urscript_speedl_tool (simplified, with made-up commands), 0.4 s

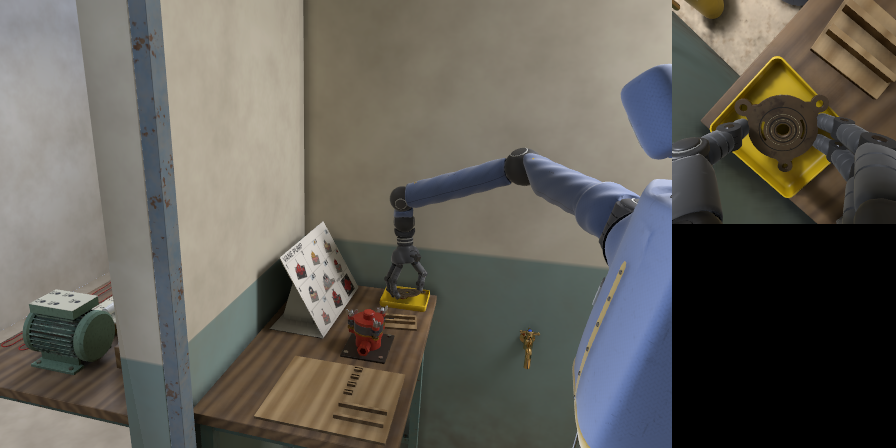R 277 834 1819, 7 99 -13, -91 1 -42, 83, tips 0 -56 177, 15 50 178, -15 50 178. Base. Camera 882, 0 30 95, 100 -1 0

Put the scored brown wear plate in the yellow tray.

speedl(in_tool([-0.008, 0.001, 0.047, 0.00, -0.02, 0.00]), a=5)
rq_move(141)
set_thumb([0.000, 0.000, 0.000])
set_index([0.000, 0.000, 0.000])
set_middle([0.000, 0.000, 0.000])
set_base([0.000, 0.000, 0.000])
